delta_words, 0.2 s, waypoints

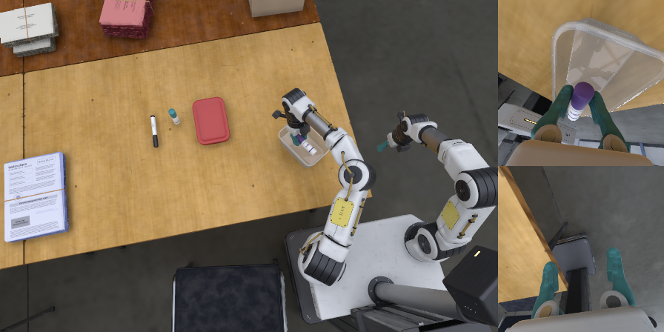R 502 1179 419, 0 100 0, 98 0 19, 72. L 169 1173 447, 20 92 -32, 74 8 67, 23. Camera 1264, -1 96 28, 100 2 0

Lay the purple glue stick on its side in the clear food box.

R right 0 L left 2 down 33 near 1 tipaway 0 close 10
